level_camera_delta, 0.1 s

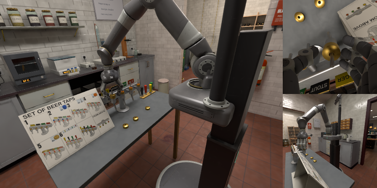R -221 374 845, 0 100 0, -96 0 -29, 49, tips 0 -37 176, 30 34 178, 0 35 179, -30 34 178. Base. Camera 1392, -3 42 91, 100 6 0

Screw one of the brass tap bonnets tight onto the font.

R500500501500446500499t500499500i500500500m500500500r500500500 B500500500
